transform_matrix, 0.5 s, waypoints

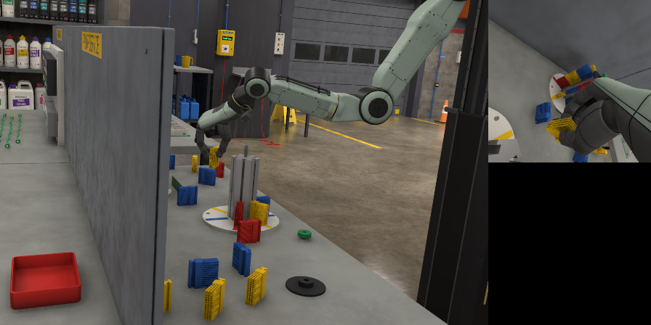R 684 -206 181, -15 -30 -94, 89 -46 0, 14, tips 19 39 148, 31 71 150, 8 71 150, -14 51 68. Base. Camera 1093 1260 510, -32 -92 -23, -95 31 7
matrix: 0.436 0.887 -0.154 0.684 0.833 -0.462 -0.304 -0.206 -0.341 0.004 -0.940 0.181; gripper: 0.014; thumb: 0.019 0.039 0.148; index: 0.031 0.071 0.150; middle: 0.008 0.071 0.150; ring: -0.014 0.051 0.068
base: 0.000 0.000 0.000

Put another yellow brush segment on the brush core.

matrix: 0.437 0.887 -0.151 0.701 0.832 -0.462 -0.308 -0.074 -0.343 0.009 -0.939 0.247; gripper: 0.000; thumb: 0.021 0.057 0.142; index: 0.030 0.063 0.147; middle: 0.007 0.063 0.147
